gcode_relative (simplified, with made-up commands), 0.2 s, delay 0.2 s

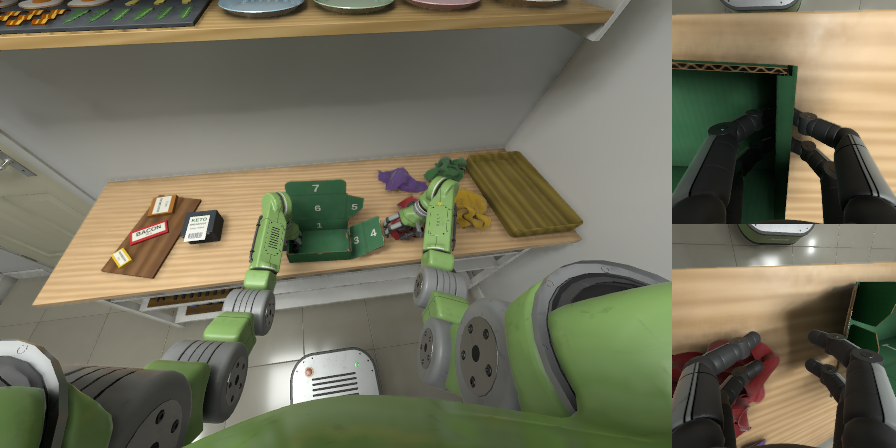R 532 -295 927, 6 37 -93, 5 93 37, 51, tips 18 -33 146, 18 34 147, -18 33 147, -18 -33 146. L 553 111 880, 0 0 -100, 5 100 0, 2, tips 18 9 144, 18 -10 143, -18 -11 144, -18 8 144. Base. Camera 105 -12 1660, 56 -7 -83, -13 -99 0

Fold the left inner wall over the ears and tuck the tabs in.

T1 G91 G1 X-0.5 Y0.9 Z0.3 A0.1 B-0.2 C0.1 S50.1
T2 G91 G1 X-0.7 Y0.5 Z0.4 A0.0 B0.0 C0.0 S0.0
